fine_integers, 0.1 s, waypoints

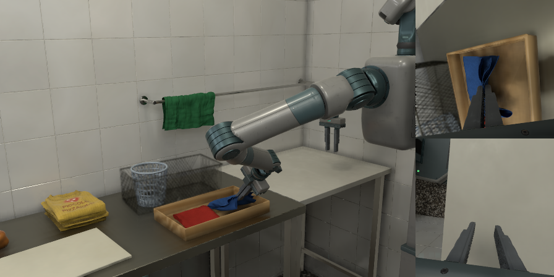R 633 -329 142, -3 -1 -100, 100 7 -3, 40. L 528 342 67, 66 4 -75, -75 -5 -66, 3. Base. Camera -764 1295 710, 83 -51 -24, -53 -85 -2
63340,-32903,14176,-21310,-22816,460,4026,52825,34174,6701,-18492,17377,-6576,326,0,0,0

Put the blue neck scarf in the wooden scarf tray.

63335,-32932,14173,-21277,-22781,487,4026,52297,34186,5813,-18471,17362,-6581,0,-10,-3,-2
